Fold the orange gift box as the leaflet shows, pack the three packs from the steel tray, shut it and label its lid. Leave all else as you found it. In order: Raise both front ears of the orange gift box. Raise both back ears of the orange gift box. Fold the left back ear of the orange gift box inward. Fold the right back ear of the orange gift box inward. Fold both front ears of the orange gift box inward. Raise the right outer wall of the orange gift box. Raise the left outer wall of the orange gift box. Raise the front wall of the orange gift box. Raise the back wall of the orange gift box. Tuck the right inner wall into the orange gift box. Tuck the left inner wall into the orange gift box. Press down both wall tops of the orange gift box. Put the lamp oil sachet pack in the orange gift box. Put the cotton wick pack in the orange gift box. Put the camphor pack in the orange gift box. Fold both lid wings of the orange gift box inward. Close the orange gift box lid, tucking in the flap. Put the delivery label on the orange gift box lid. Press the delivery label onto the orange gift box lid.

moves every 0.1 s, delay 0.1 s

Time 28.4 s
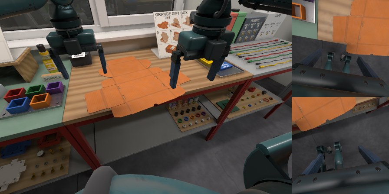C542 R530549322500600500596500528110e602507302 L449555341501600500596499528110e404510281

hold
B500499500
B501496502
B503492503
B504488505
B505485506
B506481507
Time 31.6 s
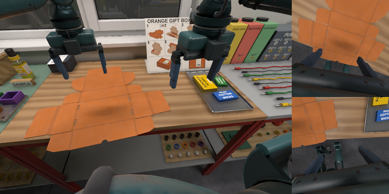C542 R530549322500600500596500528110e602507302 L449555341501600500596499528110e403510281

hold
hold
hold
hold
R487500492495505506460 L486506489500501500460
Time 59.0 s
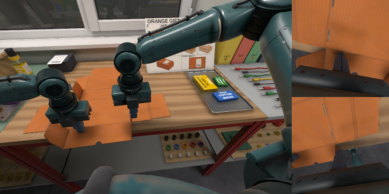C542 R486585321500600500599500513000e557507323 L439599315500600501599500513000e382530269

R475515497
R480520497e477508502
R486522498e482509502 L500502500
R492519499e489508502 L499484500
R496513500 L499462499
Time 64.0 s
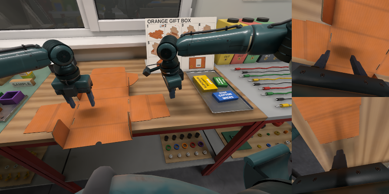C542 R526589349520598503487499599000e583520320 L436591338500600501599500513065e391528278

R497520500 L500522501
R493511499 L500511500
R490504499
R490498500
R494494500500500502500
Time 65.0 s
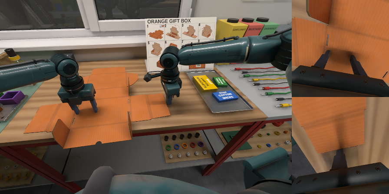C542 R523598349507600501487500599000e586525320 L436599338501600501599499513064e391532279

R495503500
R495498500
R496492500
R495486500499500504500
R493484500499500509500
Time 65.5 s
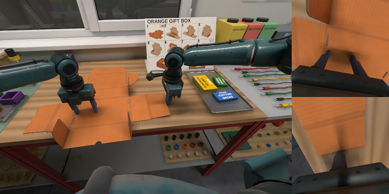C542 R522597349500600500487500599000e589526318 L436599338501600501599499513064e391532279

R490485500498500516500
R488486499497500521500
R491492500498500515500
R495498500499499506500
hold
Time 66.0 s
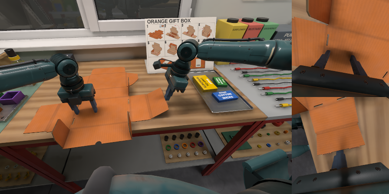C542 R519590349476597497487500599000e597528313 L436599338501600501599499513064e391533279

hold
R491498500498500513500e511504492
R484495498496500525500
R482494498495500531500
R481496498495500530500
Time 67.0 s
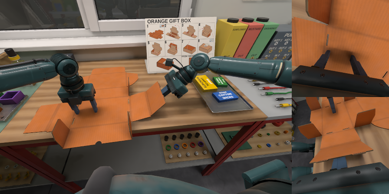C542 R507589347430571491487500599000e604538307 L436599338501600501599499513064e391532279

R490514499501500493500e489495510
R490502500501500493500e489492510
R487490499501500493500e487488510
R482483499501500490500e480482514
R478481498501500487500e473477517
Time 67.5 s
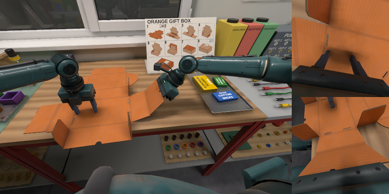C542 R501592346438578492487500599000e598536313 L436600338501600501599499513064e391533279

R470481498502500485500
R464486497503500483500
R462495497503500482500
R463503497503500482500
R466512498502500483500e439485512
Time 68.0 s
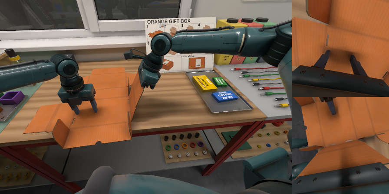C542 R486580344462592495487500599000e577522323 L436599338500600501599499513064e391533279

R469514496502499484500
R486507484502500488500
R502498470502500491500
R510492464501499493500e500482494
R509489463501500494500e501480493
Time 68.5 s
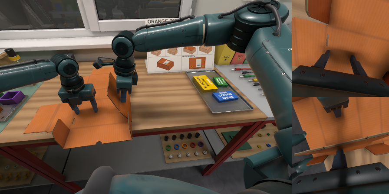C542 R476582336487599498487500599000e556514326 L436599338501600501599499513064e391532279

R509489463501500494500e500483494
R507489465500502494510e496484494 L499508500499500501485
R496491479499512496507e488486495 L499496500
R485494494499523498514e482490496 L496482499499501501479
R484498505499528500500e483494497 L482473498499511502500
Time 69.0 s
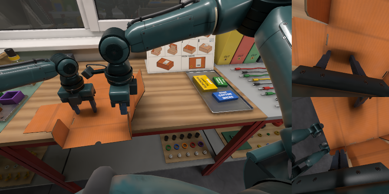C542 R479576318497600500495500600006e554505322 L436599338500600500599500513054e391532278

R489500512499529500515e488496498 L467475495498522503490
R492501516499530500500 L460482494496527503500
R494501518500530500512 L460490494496529502493
R494502518500529499500 L462496495496530502500e489497488
R494503518500529499512 L463499495496530503493e491498490
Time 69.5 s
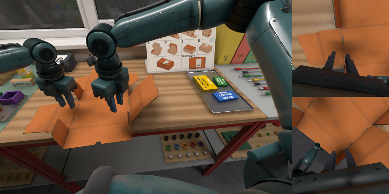C542 R473576324498600500548501588033e547503321 L420588335496600496597503474028e385527272

R494505518500529500500 L464501495496529503500e491499489
R495508519500529500511 L464502494496529503493e491499489
R495513519500529500500 L464501494496530503500
R496518520500529499510e487507501 L464501495496530503495
R496522521500529499500e486510502 L464501495496530503500
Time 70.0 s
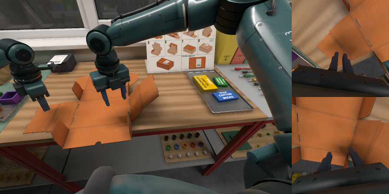C542 R469579334499600500588501548054e541504321 L400588333488599494567504426014e380527266

R496521519500526500500e488511503 L465500495496529503492
R498514512500516500500e493508502 L466500495496528503500
Re498502500 L470501495497525502500
L480500497498516501500
L491500499499508501500
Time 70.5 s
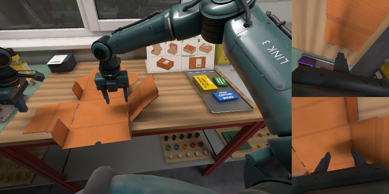C542 R468587342501600499599500513064e536508322 L381588330480598496520501402000e375527259

hold
hold
L500500500
hold
R500503500 L500503500
R500517500 L501516501
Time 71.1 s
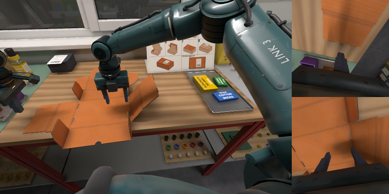C542 R468587342500600500599500514064e536508322 L378588330479598497513500401000e375527258

R500531500500501500500 L501528501
R499531500 L501528501
R499522500 L502520501
R500511500 L506511502
L510504502
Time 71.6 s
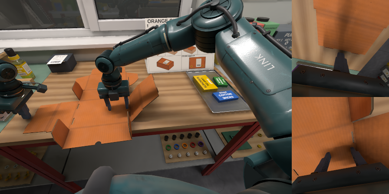C542 R468598342500600500599500513063e534514324 L379599331479598497513500401000e375532260

L509498502500501499500
L504494502500501498500
L500495501501500493500
L497500501502500488500e495500492
Re497500499 L497507501502500486500
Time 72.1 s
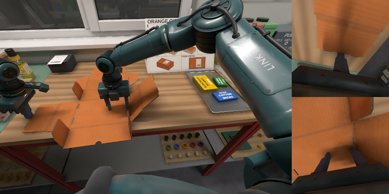C542 R468598342500600500599500513063e534514324 L381598331482598498513500401000e375532260

L500509501502500487500
L503507501501500492500
L504502501500500497500
L504497501
L504491501500501499500
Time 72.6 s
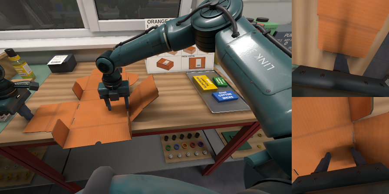C542 R468598342500600500599500513063e534513324 L381600331499600500513501401000e373534257

L506487501500501495500
L508485501501500491500
L511485502502500484500
L512487502502501479500
L509493502502501484500
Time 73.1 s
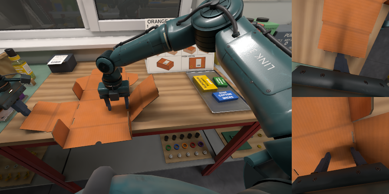C542 R468598342500600500599500513063e534513324 L383593331512599502514501401000e372533255

hold
hold
hold
L509499502501501487500
L516496503503501474500
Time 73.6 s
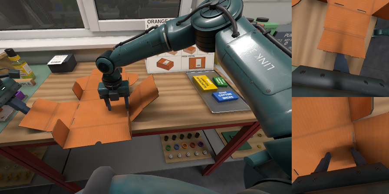C542 R468598342500600500599500513063e534513324 L384591331525597504513501401000e372535255

L518495503504500469500
L519495503504500470500
L519499503503501478500e502513502
L519504503501501487500e502508502
L521510504500501495500e502507502
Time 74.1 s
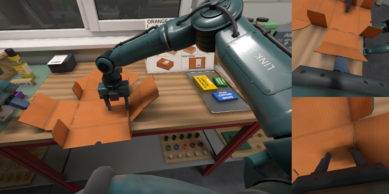C542 R468598342500600500599500513063e534513324 L392588332567574509513501401000e372543254

R501510499 L519518504499500501500e501506501
L512517502499500505500e500502500
L509514502499500507500e500500500
L510501503499500507500e500495500
L512490503499500507500e499488499
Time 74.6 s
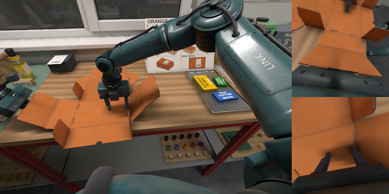C542 R467598342500600500599500513063e534513324 L400595333566575508513500401000e372545255

L516483503499500510500
L520482504498500513500
L528482504497500515500
L535485505497500517500
L538494505497501518500
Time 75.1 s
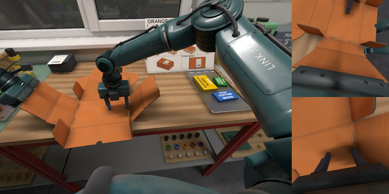C542 R468598343500600500599500513063e534513324 L409585335549587507514501401000e373536257

L537503505497501517500
L535512505497501516500
L531516502497501516500e520489524
L518508487498501513500e508488508
L506498469499500509500e493489489
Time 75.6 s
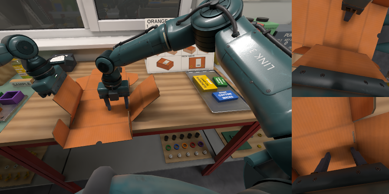C542 R467598342500600500599500513063e534513324 L428584337520598503513500401000e382527269

L499493461499500506500e486489479
L500490462499500505500
L500489462498500506500
R501508499 L499489464498500506518
R501498499 L495492473498500505500
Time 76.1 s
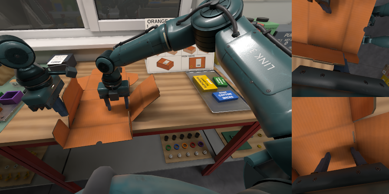C542 R467598342500600500599500513063e534513324 L430580317506600502513501401000e377522260

R501487499500497499495 L491496484499501504536
R497485498500483500500 L493499492499502502500
R493491494500467500493 L498502496499504501537
R491496493500460500500e496503500 L501504499499505500500
R491497493500460500494e495503500 L501504499500505500537
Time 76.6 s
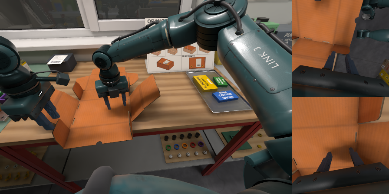C542 R466593341500600500592500538052e535513323 L427578308500600500510500400036e374520255

R491496493500459500500e495505501 L501503499500505500500
R492497494500459500494e496505501 L501504499500505500538
R491496494500459500500e495504500 L501504499500505500500
R491496493500459499494e494505500 L501504499500505500500
R492497493500459499500e494506500 L500503499500503500500
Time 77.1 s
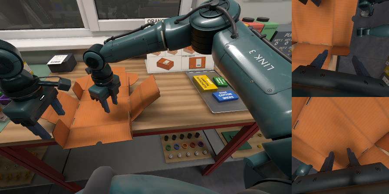C542 R461591337500600500538500592040e532515323 L428580307500600500500500400081e374521255

R492497493499462500500e495505500
R495498496500477500500 L500500500
hold
R500501500500499500500
hold
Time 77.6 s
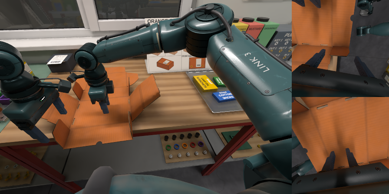C542 R458590334500600500487500599034e530517323 L428580307500600500497500400092e374521255

hold
R501513499 L501514501
R503526499500500500500 L503527501e501508505
R503526499 L503532502e502510507
R502518499 L503529503e502510507
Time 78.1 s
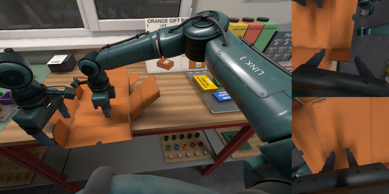C542 R459597334500600500487500599034e530520324 L429588307500600500497500400092e374523256

R501510499500499500500 L501518507500499500500
L498505512
L498493513500499500500
L498484513501498500500
L497481515501497500500
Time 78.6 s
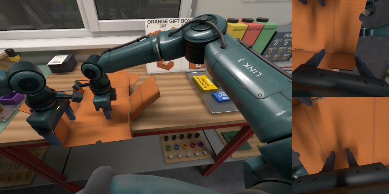C542 R459598335500600500487500599034e530521325 L429592312500600499499499400093e376526260

L496480518501496500500
L496482521501495500500
L495484523501495500500
L495488526502496500500
L494492529502496500500
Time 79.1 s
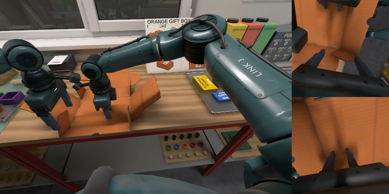C542 R459598335499600500487500599034e530521325 L427583321500600498507498400093e379523264

L494498529502495500500e511497513
L494503530502495500500
L494508530
R501506497 L495511526
R501487498 L497511515
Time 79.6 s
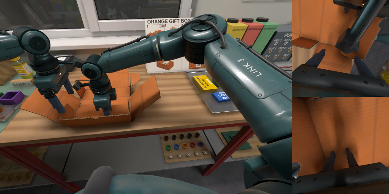C542 R459598335499600500487500599033e530521325 L425580335500600498513498401092e385522271

R501464498 L499508503
R499447499e506472494 L499507498
R500450495500500500500e505473493 L499507498
R501465484e506479494
R503484473e506484495
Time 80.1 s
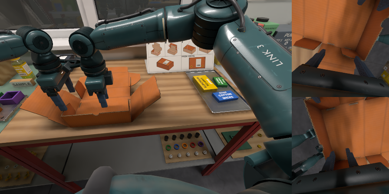C542 R459577332500600500486500599034e533511323 L425581337500600499513499401092e387523273

R503505474
R503520480500500500466
R501524490
R500519497
R500512500
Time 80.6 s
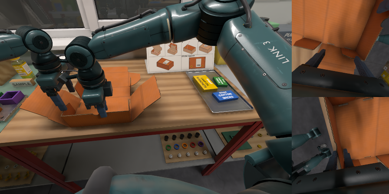C542 R461582321500600500486500599016e534509322 L425581337500600499513499401092e387522273

R500507501 L499506499
R499506501 L499497499
R499508500 L499487502501499500500
L497487519501496500500
L494494537500494500500e524497521
